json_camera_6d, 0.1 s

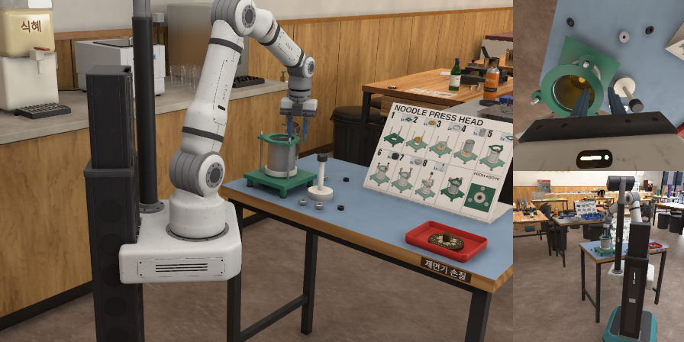R 128 -108 1855, -3 95 32, 98 9 -17, 34. Base. Camera 656, 3 -95 -32
{"arm": {"position": [0.128, -0.108, 1.855], "rotation": [0.189, -0.309, 0.932, 0.981, 0.090, -0.169], "gripper": 0.034}, "base": [0.000, 0.000, 0.000]}

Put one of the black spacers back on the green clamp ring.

{"arm": {"position": [0.128, -0.122, 1.857], "rotation": [0.206, -0.302, 0.931, 0.978, 0.089, -0.188], "gripper": 0.034}, "base": [0.000, 0.000, 0.000]}
